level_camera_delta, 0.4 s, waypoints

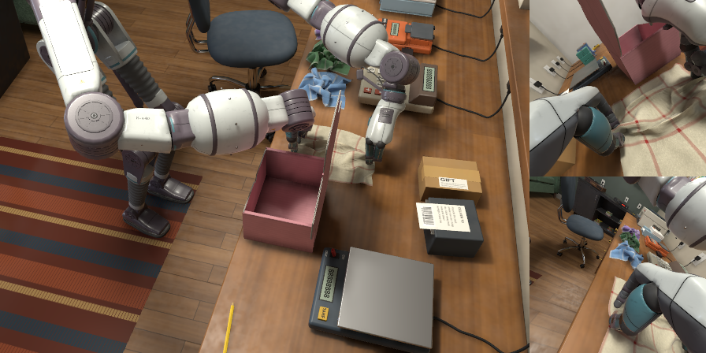R 94 971 988, 0 100 2, 38 -1 93, 6, tips 22 37 153, 24 74 156, 8 54 93. L 298 974 930, 0 100 -1, 27 1 96, 0, tips 22 -47 152, 25 -67 153, 9 -55 79. Base. Camera 1743, 0 75 66, 100 0 0

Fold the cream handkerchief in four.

R500504498499500500494t500508500i502488498m500500500 L501504500500500500500t500491497i501508497m500500500 B500500500
